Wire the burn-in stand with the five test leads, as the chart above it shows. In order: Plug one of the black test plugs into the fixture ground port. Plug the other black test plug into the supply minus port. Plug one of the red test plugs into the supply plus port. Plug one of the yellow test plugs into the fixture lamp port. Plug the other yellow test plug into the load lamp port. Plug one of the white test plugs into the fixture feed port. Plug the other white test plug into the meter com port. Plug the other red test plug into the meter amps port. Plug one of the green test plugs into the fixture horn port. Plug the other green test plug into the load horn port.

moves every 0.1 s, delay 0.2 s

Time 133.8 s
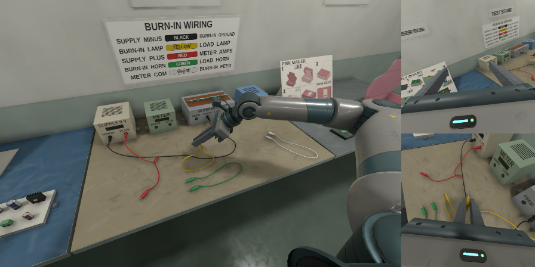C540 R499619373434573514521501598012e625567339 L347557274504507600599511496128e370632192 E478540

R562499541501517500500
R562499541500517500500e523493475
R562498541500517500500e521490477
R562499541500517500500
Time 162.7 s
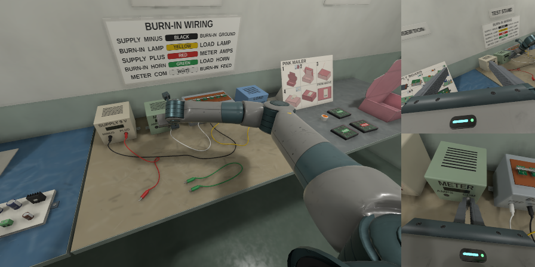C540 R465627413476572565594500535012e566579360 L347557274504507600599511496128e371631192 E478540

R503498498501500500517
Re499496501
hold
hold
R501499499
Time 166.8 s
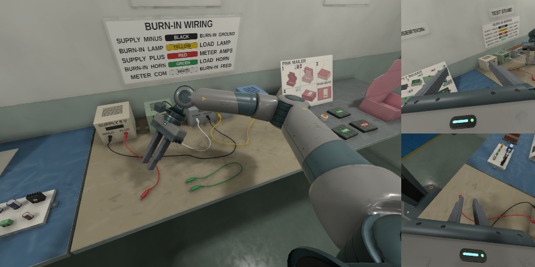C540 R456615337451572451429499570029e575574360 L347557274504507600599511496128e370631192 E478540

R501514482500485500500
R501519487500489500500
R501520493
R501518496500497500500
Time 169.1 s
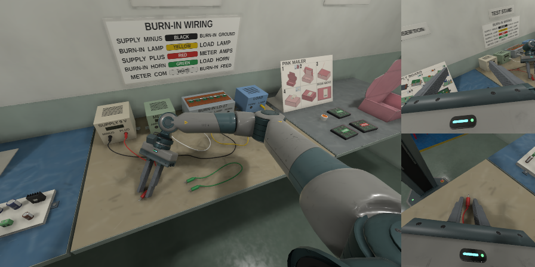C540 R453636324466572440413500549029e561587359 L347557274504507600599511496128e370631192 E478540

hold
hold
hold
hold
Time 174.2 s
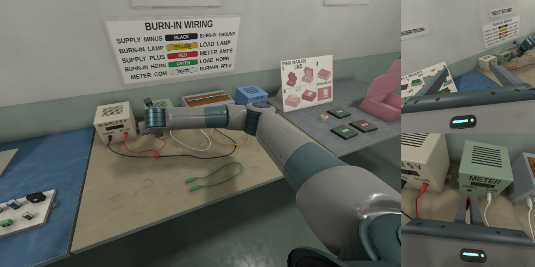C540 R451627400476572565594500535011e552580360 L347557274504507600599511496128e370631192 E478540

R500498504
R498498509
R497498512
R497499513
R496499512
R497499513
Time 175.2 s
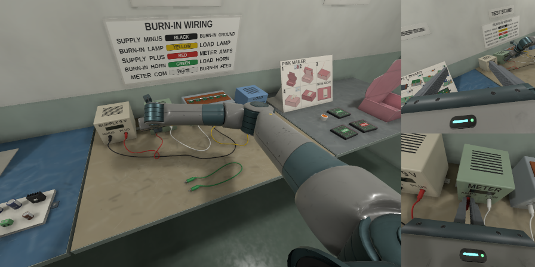C540 R449627406476573564594500535011e550580361 L347557274504507600599511496128e370631192 E478540

R499499504
R501499501
R502498499
R503498498
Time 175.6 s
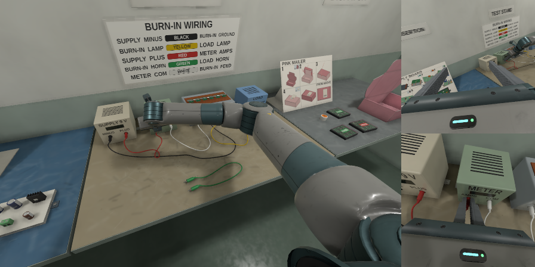C540 R448627407476573564594500535012e549580361 L347557274504507600599511496128e370631192 E478540

hold
R502498498
hold
R502498498
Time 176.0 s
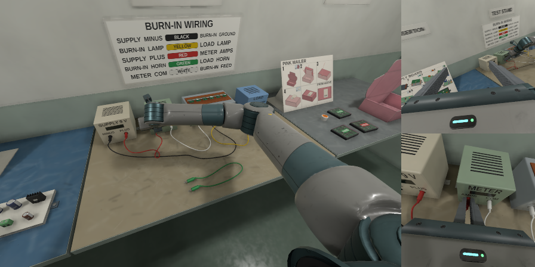C540 R449627406476572565594500535012e550580360 L347557274504507600599511496128e371631192 E478540

hold
hold
R502498498500500500517
hold
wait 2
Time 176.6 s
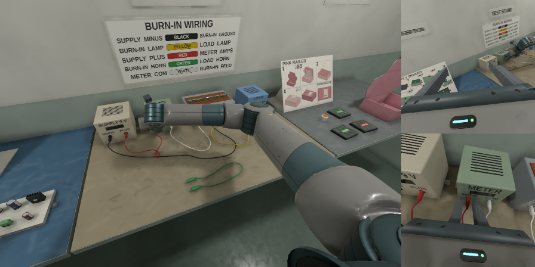C540 R449627406476572565594500535029e550580360 L347557274504507600599511496128e370631192 E478540

R502495497
R504486493
R506475487
R509466481500499500500e507480504
R513463474500495500500
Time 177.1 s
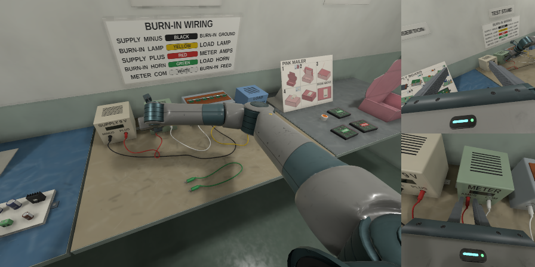C540 R449625406476572565594500535029e551579360 L347557274504507600599511496128e370631192 E478540

R518465468500489500500
R522474463499483500500
R525485464499479500500
R526495465499476499500
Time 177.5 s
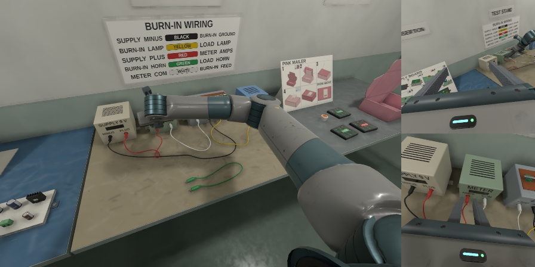C540 R452615398473572564592500539029e555573362 L347557274504507600599511496128e371631192 E478540

R526500466499475499500
R525502466499474499500
R525502465499474500500e555498489
R526502465499474500500e554496487
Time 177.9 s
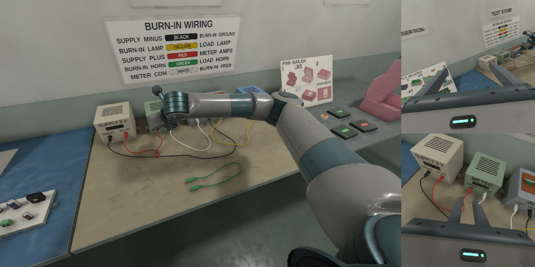C540 R460611387458572555580500561029e572572361 L347557274504507600599511496128e370631192 E478540

R526502465499474500500e552493486
R527502465499474500500
R527502465499475500500
R527502465499475500500
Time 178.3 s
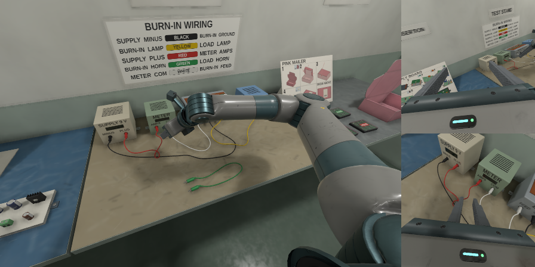C540 R468612376445573541559500581029e589571357 L347557274504507600599511496128e370631192 E478540

R527502465499475499500
R527502465500474499500
R528501465500474499500e534491482
R528502465500474500500e534491481
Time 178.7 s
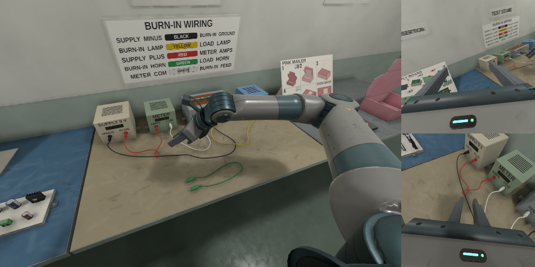C540 R476612365436573523534500594029e604569352 L347557274504507600599511496128e370631192 E478540

R529502465499475500500
R529502464499475500500
R529502464499474499500
R529502464500474499500
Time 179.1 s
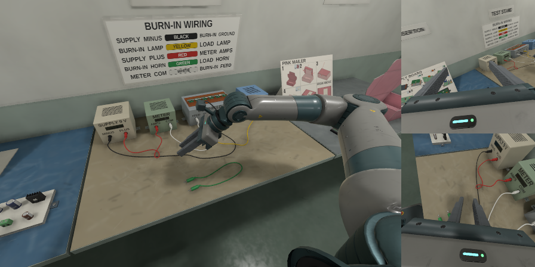C540 R485613354433574505506499600029e615566346 L347557274504507600599511496128e370631192 E478540

R528502465500475499500
R527504467500476500500
R525507470499478500500
R522512475499482500500
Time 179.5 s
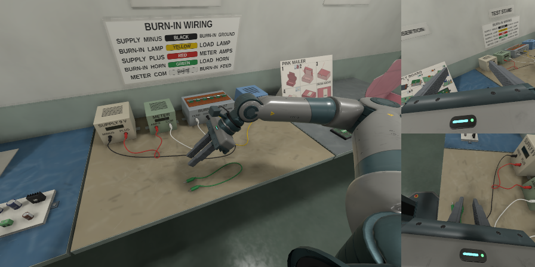C540 R494615343435575486478499598029e622566341 L347557274504507600599511496128e370631192 E478540

R517518481500486499500
R511521487500491499500
R506520493
R503515497
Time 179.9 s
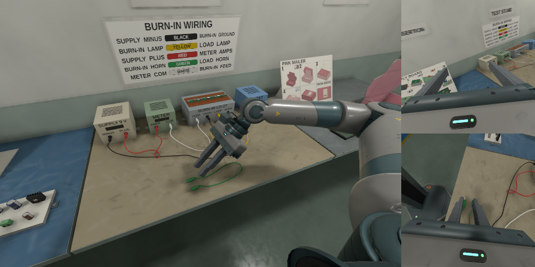C540 R501618334439574472458500591029e626568338 L347557274504507600599511496128e370631192 E478540

hold
hold
hold
hold
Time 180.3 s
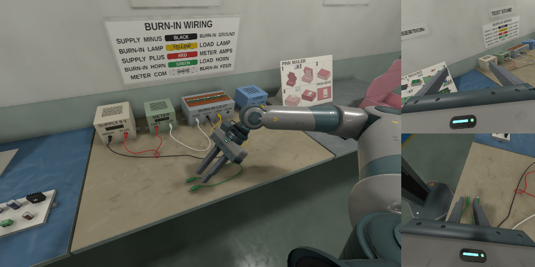C540 R503624332441575469454500589029e626571337 L347557274504507600599511496128e370631192 E478540

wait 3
R495508497
R489517495500499500500e490507508
R485526493e486512510
R485529494500499501500e485514509
R489528495e489513506
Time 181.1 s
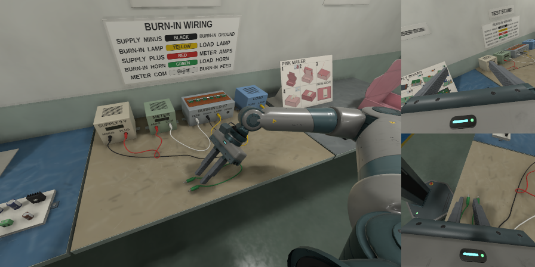C540 R502626332441575469454500589029e625572338 L347557274504507600599511496128e370631192 E478540

R494522497e493511503
R499514498
hold
R501502499
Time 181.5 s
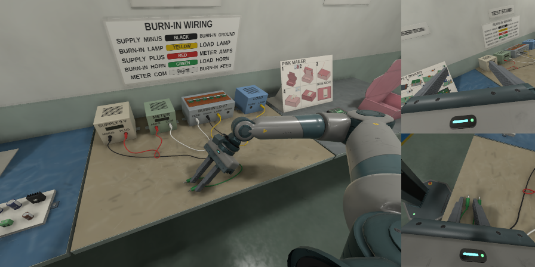C540 R497635330441574468453500588029e621576340 L347557274504507600599511496128e370631192 E478540

hold
R500500499500500500471
hold
hold
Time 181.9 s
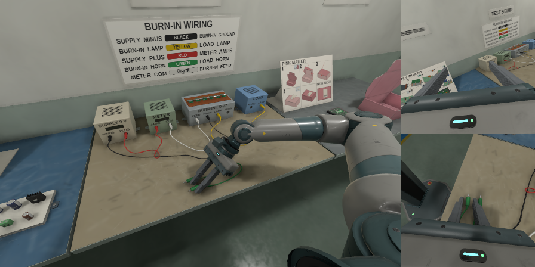C540 R497637330441574469453500588029e621576340 L347557274504507600599511496128e370631192 E478540

hold
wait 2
R501489499
R501479500
R502466502500501500500
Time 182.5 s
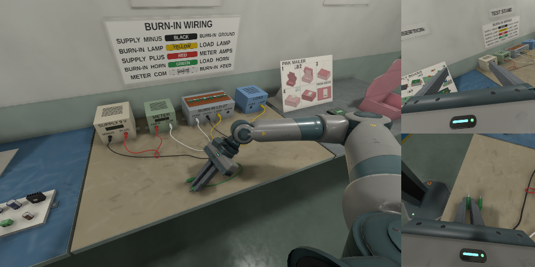C540 R497637330441574469453500588012e621577340 L347557274504507600599511496128e370631192 E478540

R504459506500503500500
R509459516500509500500
R515464527500515500500
R520476537500520500500
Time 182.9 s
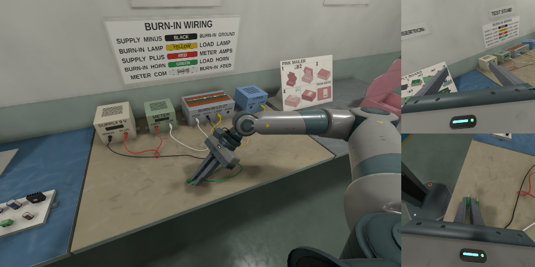C540 R498627332441575470455500589012e622573340 L347557274504507600599511496128e370631192 E478540

R523487543500523500500
R524495546500524500500
R524498547500524500500
R525499547501524500500
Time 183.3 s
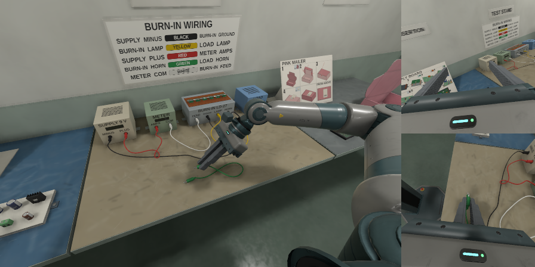C540 R504619343436575483475500597012e629568335 L347557274504507600599511496128e370631192 E478540

R525499546501525500500e517493483
R526499547501525500500e516493484
R526498547500525500500e513493487
R527499547500525500500e510495489
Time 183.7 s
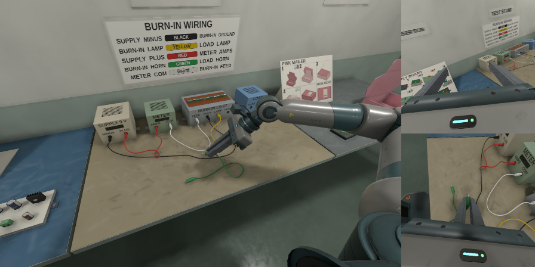C540 R512619359434575501502500600012e635566329 L347557274504507600599511496128e370631192 E478540

R527498546500525500500
R527499546501525500500
R527499546501524500500
R528499546501524500500
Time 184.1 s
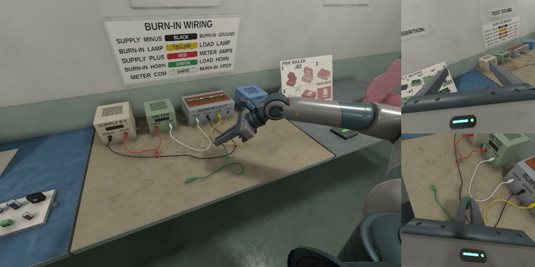C540 R520619374436575519530501595012e639564325 L347557274504507600599511496128e370631192 E478540

R528498546500525500500
R528498546500525500500
R529498546501525500500
R529498545501525500500
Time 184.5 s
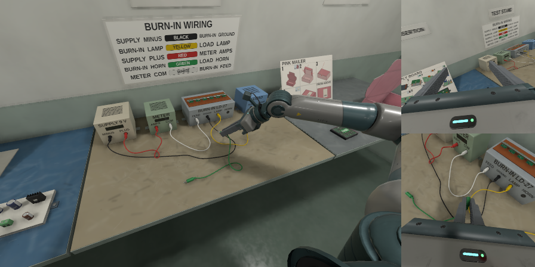C540 R529619390444575536554501584012e640564323 L346557274504507600599511496128e370631192 E478540

R529498545501525500500
R529498545500525500500
R528499545500524499500e489500513
R527502545500523499500
